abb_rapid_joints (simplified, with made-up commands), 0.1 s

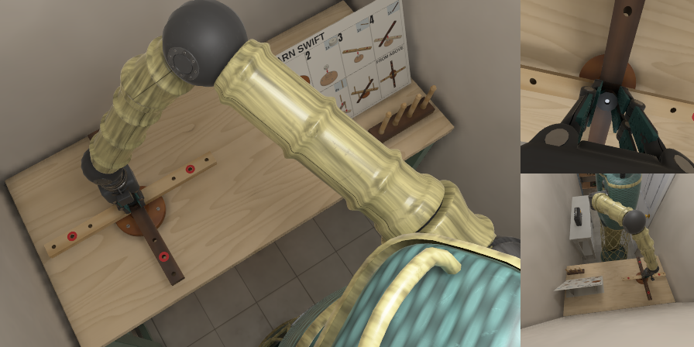R joints 114 -13 26 90 -40 -30 69, 708 121 921, 0 0 -100, -18 -98 0, 27. Torso joints 834. Base. Camera 164 101 2116, 31 -22 -93, -62 -78 -2
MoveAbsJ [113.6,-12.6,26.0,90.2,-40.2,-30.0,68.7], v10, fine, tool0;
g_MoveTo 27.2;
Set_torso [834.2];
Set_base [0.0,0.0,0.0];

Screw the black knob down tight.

MoveAbsJ [114.3,-13.3,25.2,90.5,-38.0,-29.5,74.7], v40, fine, tool0;
g_MoveTo 0.0;
Set_torso [832.8];
